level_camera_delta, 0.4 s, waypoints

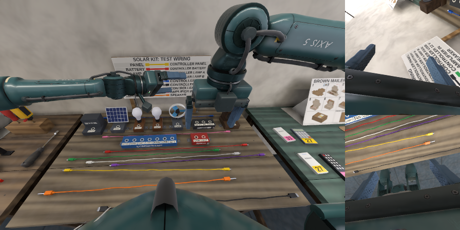R 103 230 224, 0 100 0, 100 0 5, 110. L 9 205 411, 88 17 45, -42 74 53, 110. Base. Camera 570, 0 66 75, 100 0 0

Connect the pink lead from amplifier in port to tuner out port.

R500500500 L442607510433437502500 B500500500
